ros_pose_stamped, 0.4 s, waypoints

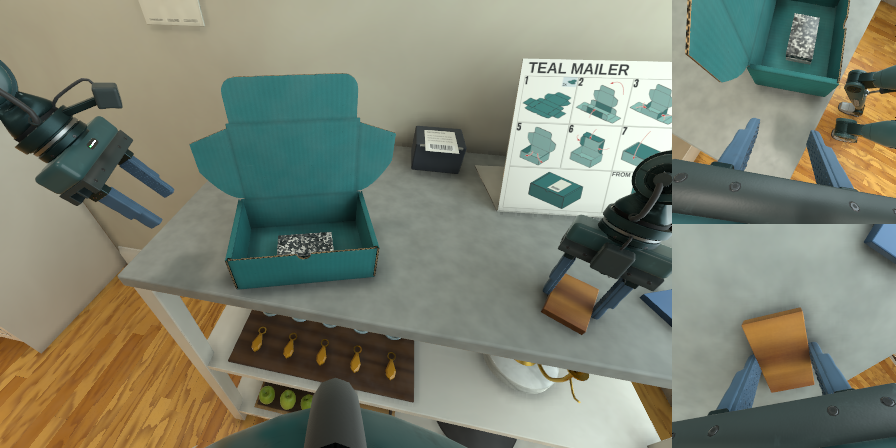R 377 -374 14, -14 13 -98, -68 -73 0, 55. L 461 269 135, 14 -48 -87, -99 -10 -10, 56. Base. Head 0 42. Camera 113 0 407, 74 0 -67, 0 -100 0
right_pose: {position: {x: 0.3765, y: -0.3738, z: 0.0139}, orientation: {x: -0.926, y: 0.366, z: 0.092, w: 0.034}}
right_gripper: {position: 0.0551}
left_pose: {position: {x: 0.4608, y: 0.2688, z: 0.1353}, orientation: {x: 0.708, y: -0.657, z: 0.222, w: 0.135}}
left_gripper: {position: 0.0558}
base: {forward: 0.0000, left: 0.0000, turn_left: 0.000}
head: {pan: -0.002, tilt: 0.733}

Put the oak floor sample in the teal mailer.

right_pose: {position: {x: 0.3780, y: -0.3694, z: 0.0404}, orientation: {x: -0.924, y: 0.370, z: 0.092, w: 0.035}}
right_gripper: {position: 0.0448}
left_pose: {position: {x: 0.4608, y: 0.2687, z: 0.1354}, orientation: {x: 0.708, y: -0.657, z: 0.222, w: 0.135}}
base: {forward: -0.0001, left: 0.0000, turn_left: 0.000}
head: {pan: -0.004, tilt: 0.732}
